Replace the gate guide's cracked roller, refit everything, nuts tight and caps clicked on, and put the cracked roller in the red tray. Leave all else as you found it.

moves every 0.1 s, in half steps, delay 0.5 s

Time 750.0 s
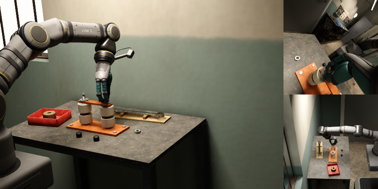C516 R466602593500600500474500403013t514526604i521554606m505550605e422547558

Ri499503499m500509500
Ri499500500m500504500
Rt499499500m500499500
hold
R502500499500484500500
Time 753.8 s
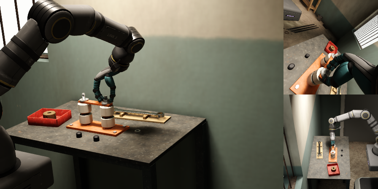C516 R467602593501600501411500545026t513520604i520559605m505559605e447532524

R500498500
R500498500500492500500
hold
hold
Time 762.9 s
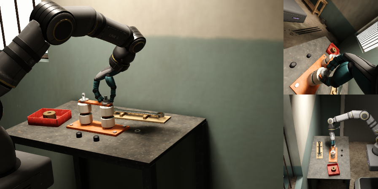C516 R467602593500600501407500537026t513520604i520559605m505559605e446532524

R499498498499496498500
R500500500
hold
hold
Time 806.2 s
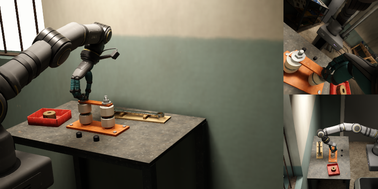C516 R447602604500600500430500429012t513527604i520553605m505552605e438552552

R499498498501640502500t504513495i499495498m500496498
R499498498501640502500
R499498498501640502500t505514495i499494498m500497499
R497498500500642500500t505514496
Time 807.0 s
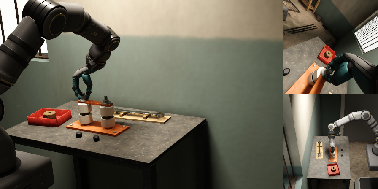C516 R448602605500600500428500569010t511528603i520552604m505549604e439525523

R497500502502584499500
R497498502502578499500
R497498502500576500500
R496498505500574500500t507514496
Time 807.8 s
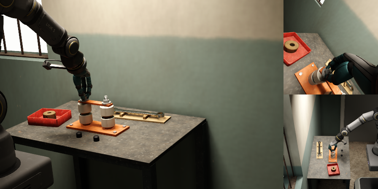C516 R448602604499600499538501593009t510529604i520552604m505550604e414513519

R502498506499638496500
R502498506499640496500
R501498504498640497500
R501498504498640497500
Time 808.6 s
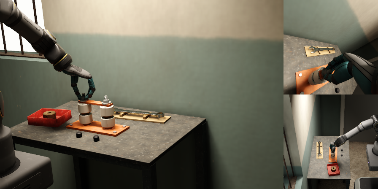C516 R447602604499600501600501496009t511529604i520552604m505550604e400517534

R504498502498638501500
R506498501498608501500
R504498499498564501500
R503498498498526501500
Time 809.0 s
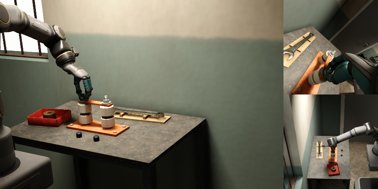C516 R447602604500600501567501425010t512529604i520552605m505550604e400530550

R503498498
hold
hold
Rt504509497i499495499m500498499
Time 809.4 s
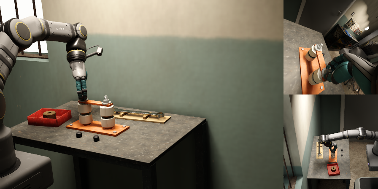C516 R447602605500600501501501400010t513529604i520553605m505550604e410544560

Rt501502500i500499500m500499500
Rt500499500i500501500m500501500
Rt500499500i500502500m500502500
Rt501499500i500503500m500503500
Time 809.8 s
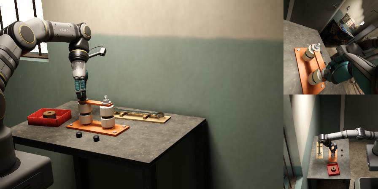C516 R447602605500600500494500400010t513529604i520553605m505550604e412547561

Rt501498500i500503500m500503500
Rt501493499i500506500m500506500
Rt501493499i500504500m500507500
Rt500495500i500502501m500505501
hold
Ri500499500
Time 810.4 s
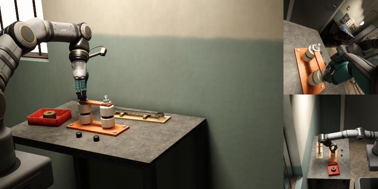C516 R447602604500600500494500400014t512526605i520554605m505552604e412547561

R502500499
R502502499500486500500t500501500
R502502499500448500500
R500500500500406500500
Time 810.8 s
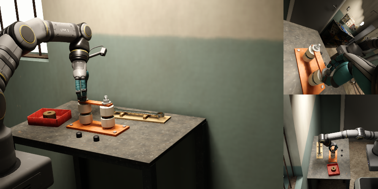C516 R447602604500600500495500400026t513520604i520559605m505559605e412547561

R500498500500374500500
R500496500500362500500
R500498500499358498500
R500498500500358497500
R500498500502358499500
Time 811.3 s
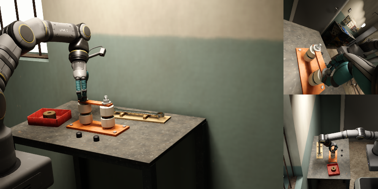C516 R448603604500600500503500400026t513520605i520558605m505559605e411546560

R499498498500358500500
R499500498500360500500
R499500498500360500500
R500500500500362500500
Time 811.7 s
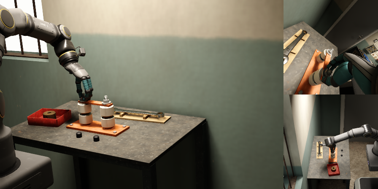C516 R448602604499600500568500427026t513520605i520558605m505559605e400532552

R500500500500368500500
R500500500500386500500
R502498499503406500500
R503498500503420500500
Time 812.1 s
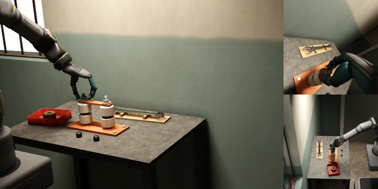C516 R447602604500600500600500499026t513520605i520558605m505559605e398519536

R506498501502426499500
R506498501500426500500
R504498502500424500500
R503498500500420500500
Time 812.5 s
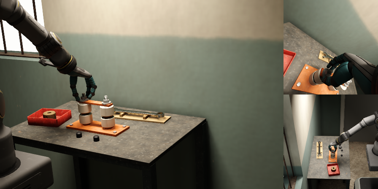C516 R447603604500600499569501572026t513520605i520558605m505559605e406513523

R501498502503406500500
R501498502501386502500
R501498502501370502500
R503498500501360502500
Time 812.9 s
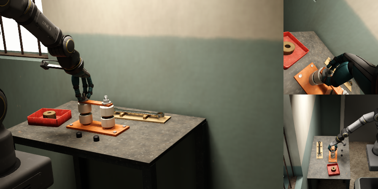C516 R447603604500600499538501593026t513520605i520558605m505559605e412512520

R503500500501358502500
R504500499500360500500
R502502499500360500500
R503502498500360500500
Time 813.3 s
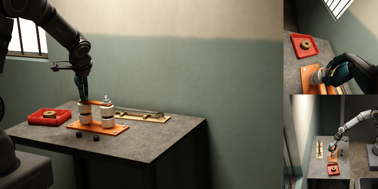C516 R447603604500600499488501599026t513520605i520558605m505559605e424515519

R502502499498360501500
R502500499497360500500
R499500498499360498500
R499498498499362498500
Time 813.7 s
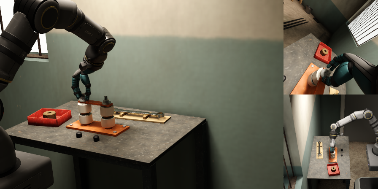C516 R447602605500600500421500561026t513520605i520558605m505559605e439526525

R499498498499392498500
R499498498497436500500
hold
hold
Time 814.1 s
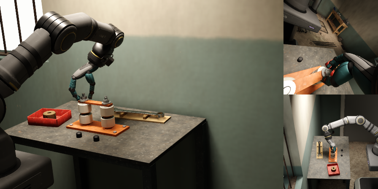C516 R448602605500600501401500486026t513520605i520558605m505559605e444542540

R500498500
hold
hold
Rt500504500i500497500m500496500
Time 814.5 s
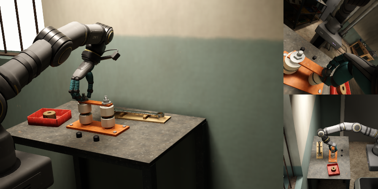C516 R447603604500600500431500428026t513520605i520558605m505559605e438551552

Rt500510500i500491500m500490500
Rt500503499i500499500m500498499
Rt500508498i499496499m500496498
Rt501512496i499496498m500495497
Rt501514496i499494498m500493498
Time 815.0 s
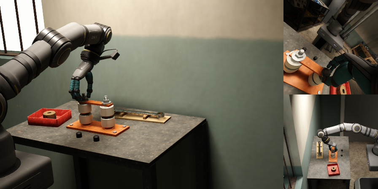C516 R447602604500600500432500427026t513520605i520558605m505559605e438552552

R502498499500512500500
R502500499502552499500
R502500499502594499500
R502500499502626499500
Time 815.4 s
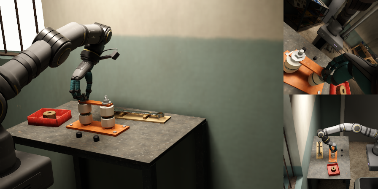C516 R447602604500600500432500427016t513526604i520554605m505555605e438552552

R502498499500638500500
R502498499500642503500
R502498499500642503500
R500498497501642502500
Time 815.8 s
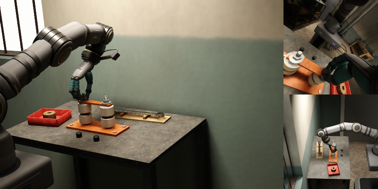C516 R447602604500600500422500437015t513527604i520553605m506555605e439551551

R500498497501642502500
R499500498501642502500
R498500497501642502500
R498500497500642500500
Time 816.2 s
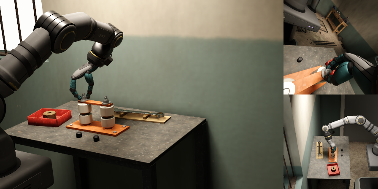C516 R447602605501600500400501508014t511527604i520553604m506555605e444539538

R498500497500636500500
R498500497500618500500
R499500498500600500500
R497500500500586500500
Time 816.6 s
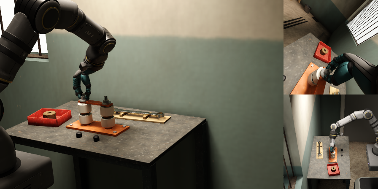C516 R448602605500600500436500577014t510527604i520552604m506554605e438524523

R496500501502580499500
R496500501502576499500
R496500501503574500500
R497500502501576502500
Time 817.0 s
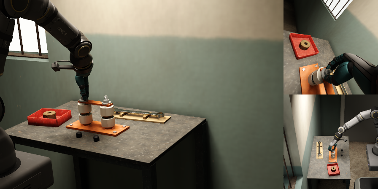C516 R448603604500600499504501600014t509527604i520553604m506554605e422515518

R497500502500592500500
R498498504499612498500
R498498504500630497500
R498498504500638497500
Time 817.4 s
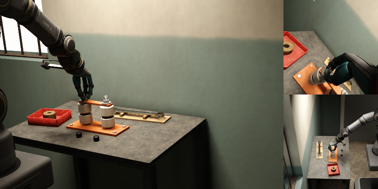C516 R448603604500600499548501588014t509527604i520553604m506554605e411512520

R500498503500642497500
R501498504499642498500
R501498504500642500500
R501498504500640500500
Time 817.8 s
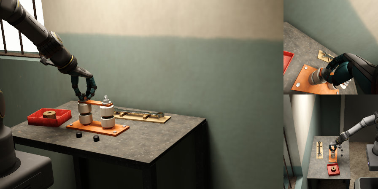C516 R448603604499600499586502551014t509528604i520553605m506555605e404513525

R501500504500640500500
R501500504500640500500
R501500504500642500500
R502500503501638502500
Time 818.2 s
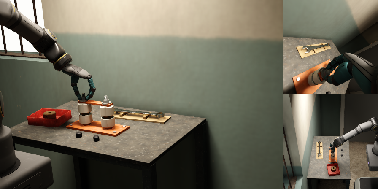C516 R447602604500600500594500465014t509527604i520552604m506554605e397524543

R503500500500604503500
R503498500500562503500
hold
hold
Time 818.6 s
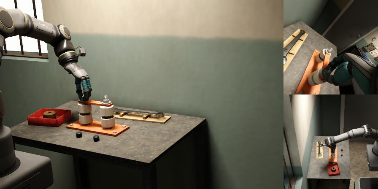C516 R447602604500600500550500413014t509527604i520553605m506555605e400535554

hold
hold
Rt504510496m499494497
Rt503504498i500498499m499497498
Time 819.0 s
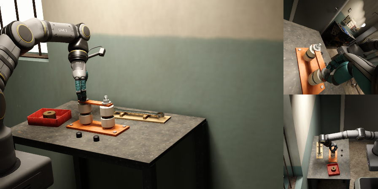C516 R447602604500600500496500400014t510528604i520553605m506555606e411546561

Rt503496500i500503500m500501499
Rt503493501i500505501m500504500
Rt503492501i500506501
R502500499t502494501i500503501
Rt500497500i500501500
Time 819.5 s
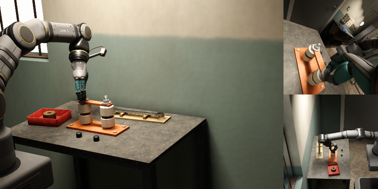C516 R447602604499600500495500400014t510528604i520553605m505555605e412547561

hold
Rt499500500
hold
R502498499500484500500
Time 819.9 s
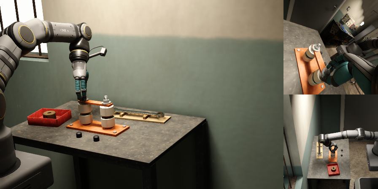C516 R447602604500600500495500400023t513522604i520558605m505558605e412547561

R502498499500444500500
R502498499502404499500
R500498500502376499500
R500498500499366498500
R500498500499362498500e452408424
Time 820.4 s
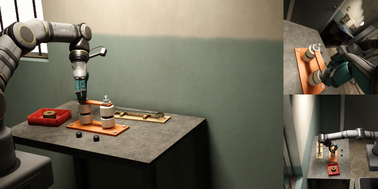C516 R447602604500600500495500400026t512519604i520559605m505559605e412547561

R500498500499362498500
R502498499500362500500
R499500498500362500500
R499500498500362500500
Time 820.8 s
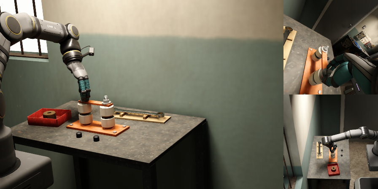C516 R447602604500600501553501415026t512520604i520559605m505559605e401536555

R499500498500364500500
R500500500500364500500
R500500500500372500500
R500500500503390500500
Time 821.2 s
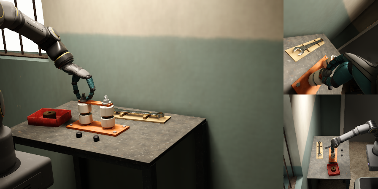C516 R448602604500600500595500467026t512520604i520559605m505559605e398525545

R502498499503408500500
R503498500503422500500
R504498499502426499500
R504498499499426498500
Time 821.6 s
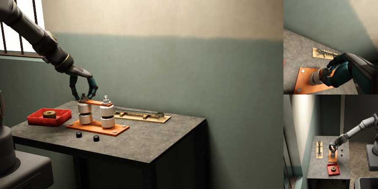C516 R447603604500600499590501543026t512520604i520559605m505559605e401515530

R504498499499426498500
R504498502500422500500
R502498503501408502500
R502498503501388502500
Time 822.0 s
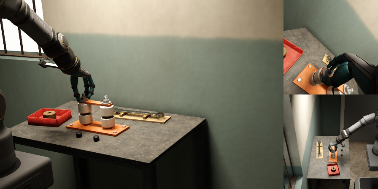C516 R447603604499600499556501583026t512520604i520559605m505559605e407513522

R501498502501372502500
R501498502501364502500
R502500499501362502500
R503500498501362502500
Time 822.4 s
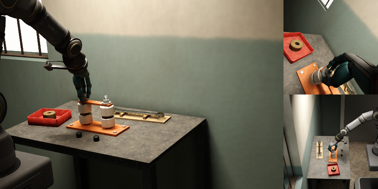C516 R447603604500600498517501599026t512520604i520559605m505559605e416513519

R503500498500364500500
R503500498500364500500
R502502499500364500500
R502502499498364501500
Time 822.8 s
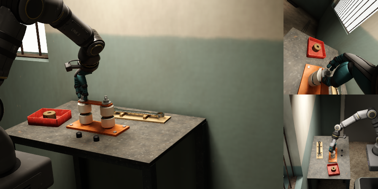C516 R447602605500600499449501586026t512520604i520559605m505559605e430519520

R500500500497364500500
R500500500497370500500
R499498498499404498500
R499498498499446498500
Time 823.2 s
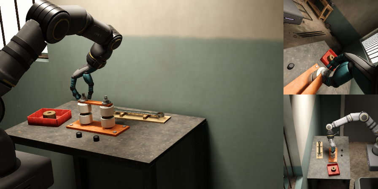C516 R447602604500600501403500525026t512520604i520559605m505559605e442532530

hold
hold
hold
R500498500500500500500t500502500i500498500m500498500
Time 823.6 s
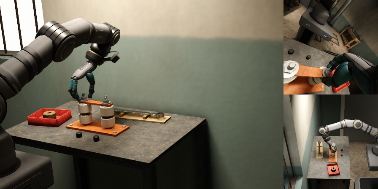C516 R448603605500600501413500451026t512520604i520559605m505559605e442547546

Rt500508500i500492500m500492500
Rt500505500i500495500m500496500
Rt501506499i500497499m500497499
Rt500502500i500497500m500500499
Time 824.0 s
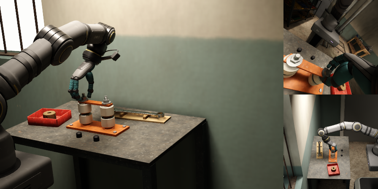C516 R447602604500600500421500439026t512520604i520559605m505559605e439550550

R502500499t501500500i500498500m500499500
Rt501505499i500497500m500496500
Rt501507498i499497499m500496499
R502500499500504500500t501508497i499497498m500495498
R502500499500540500500t501509497i499496498
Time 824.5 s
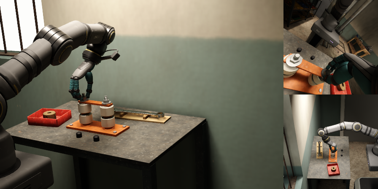C516 R447602604500600500421500438016t513525604i520553605m505555605e439550550

R503500500500582500500t501509497i499495498m500494497
R502500499500618500500t501510497m500494498
R502498499500634500500t502512496i499494498m500493497
R502498499501640502500t503513496i499493498
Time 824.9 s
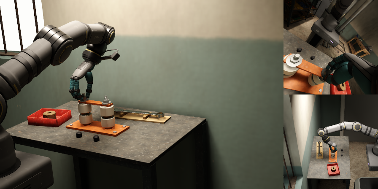C516 R447602604500600500421500438015t513526604i520552605m505554606e439550550

R502498499501640502500t503514496m499492497
R502498499501642502500
R500498497500640500500
R500500497500642500500
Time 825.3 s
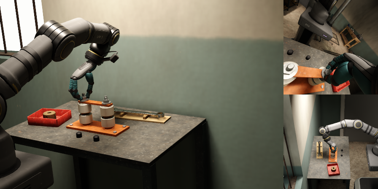C516 R447602604501600500405500468014t511526604i520552605m505554605e443545544

R500500497500640500500
R499500498500642500500
R498500497500638500500
R498500497500622500500
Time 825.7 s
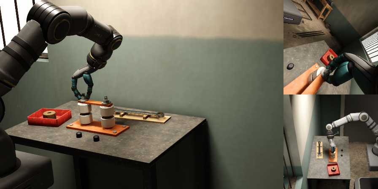C516 R447602605500600500410500544014t511526604i520552605m505553605e442530528

R498500497503602500500
R497500500503586500500
R497500500503578500500
R496500501500576500500
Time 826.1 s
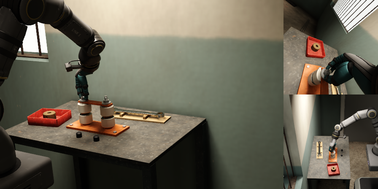C516 R448602605500600499469501595013t510526604i520551605m505553605e429518519

R497500502500576500500
R497500502500578500500
R498500501500590500500
R500500503499610498500
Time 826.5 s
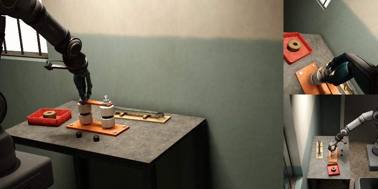C516 R448603604500600499531501595013t510527604i520552605m504554605e414513519

R500498503499628498500
R500498503499638498500
R500498503500640497500
R500498503500640500500
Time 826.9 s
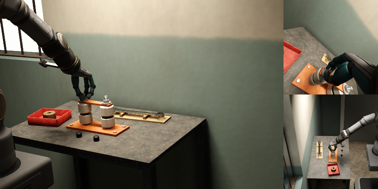C516 R447603604499600500567501574014t509527604i520552605m504554605e406513523

R500498503500640500500
R500498503500640500500
R500500503500624500500
R500500503500600500500
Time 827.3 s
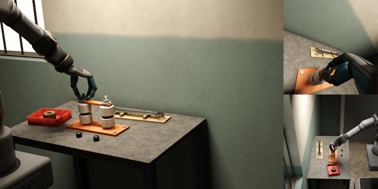C516 R448602604499600500598501517014t509526604i520552605m504554605e399517532

R500500503500578500500
R501498502500566500500
R501500502501564502500
R500500500501562502500
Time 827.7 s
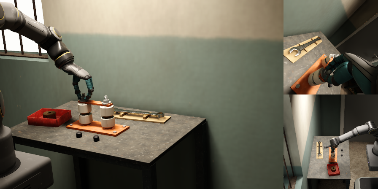C516 R447602604500600500582500442014t509526604i520552605m504554605e398528548

R500500500501562502500
R500498500500562500500
R501498502500550500500
R503498500500532500500
